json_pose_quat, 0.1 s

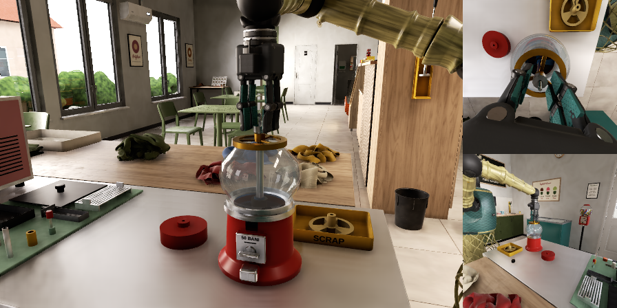R 711 -136 316, 0 0 -100, -69 73 0, 37. Base. Camera 903 513 415, -19 -95 -24, -98 20 -2
{"arm": {"position": [0.711, -0.136, 0.316], "rotation": [0.000, -0.369, 0.929, -0.002], "gripper": 0.037}, "base": [0.000, 0.000, 0.000]}

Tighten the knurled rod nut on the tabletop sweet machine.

{"arm": {"rotation": [0.000, -0.428, 0.904, -0.001]}}
